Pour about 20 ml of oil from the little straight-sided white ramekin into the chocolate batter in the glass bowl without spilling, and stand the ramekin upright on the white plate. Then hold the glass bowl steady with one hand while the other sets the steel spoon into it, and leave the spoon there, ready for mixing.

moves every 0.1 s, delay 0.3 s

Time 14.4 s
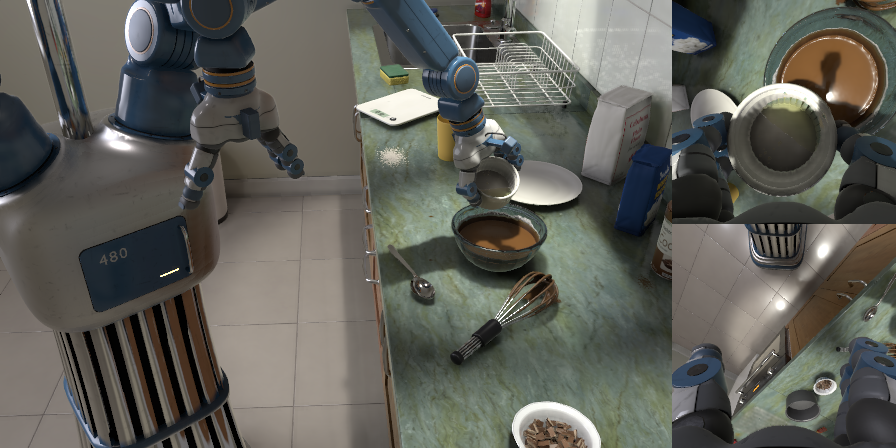C533 R467596435500600500580500560115t500428616i515570617m485570617e396513446 L566643515540591505432534434080t500551616i515448617m485449617e492538500

L500501502489500499500
L500501502485500499500
L501501503483500498500e512498567
L504499507483500498500
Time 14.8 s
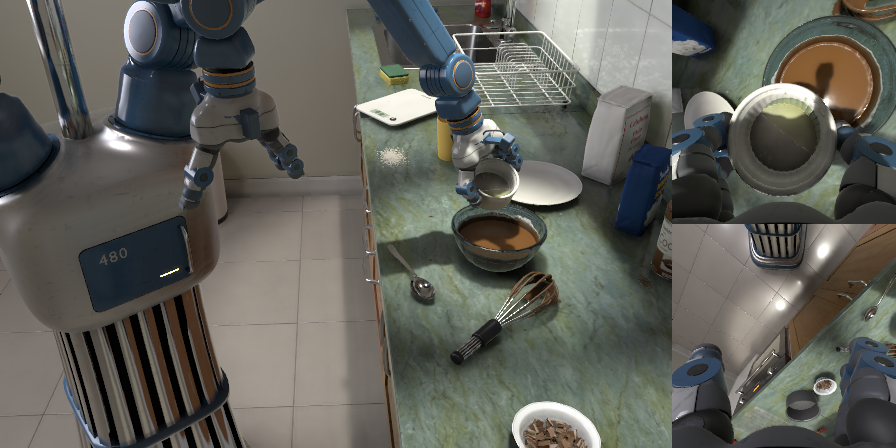C533 R467596434500600500580500560115t500428616i515570617m485570617e396513446 L566644515542591497433529432080t500551616i515448617m485449617e493535508

L506499509483500498500e506511560
L510500512483499498500e505515550
L514501518485498498500e505516532
L517503523488496498500e506516519
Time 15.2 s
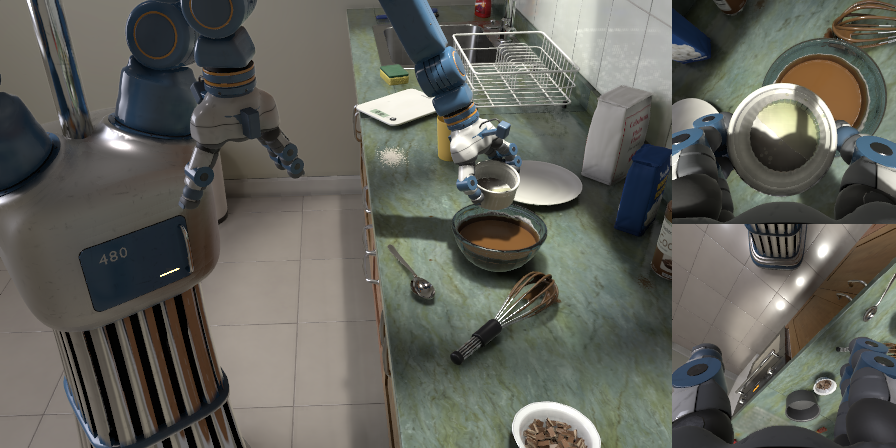C533 R467596435500600500580500560115t500428616i515570617m485570617e396513446 L567644518545586476434514426080t500551616i515448617m485449617e497534534

L521504527492492498500
L524504532496489499500
L526504535499488500500
L527504537500487500500
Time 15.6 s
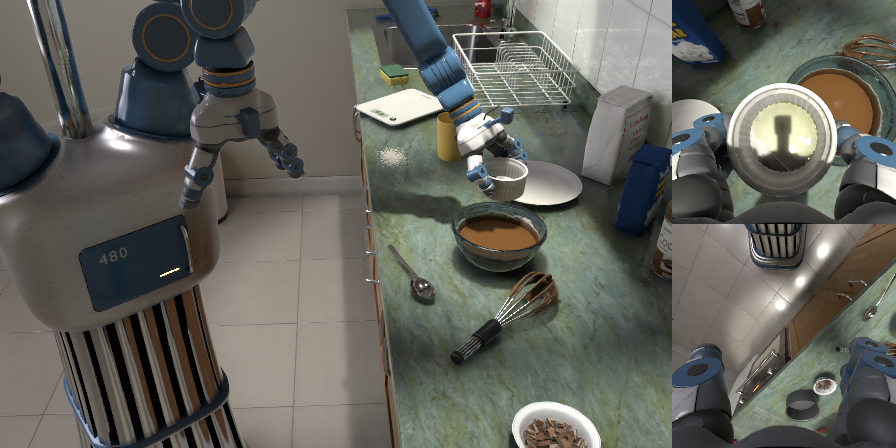C533 R467596435500600500580500560115t500428616i515570617m485570617e396513446 L574645526550578462438501421080t500551616i515448617m485449617e499541550

L527505536500487499500
L528504537500487499500
L528505536500487500500
L526507533500488500500
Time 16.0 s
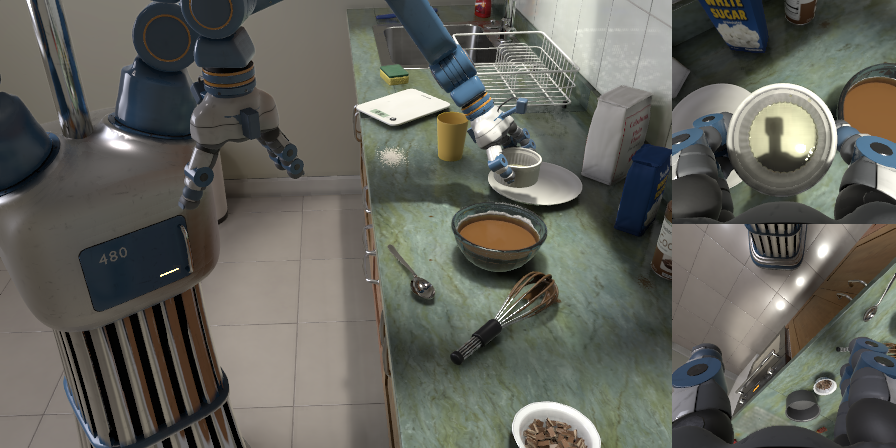C533 R467596435500600500580500560115t500428616i515570617m485570617e396513446 L585648542557577470454500411080t500551616i515448617m485449617e501548552

L523511530500490500500
L519517525501493499500
L515522519501496499500
L510523514
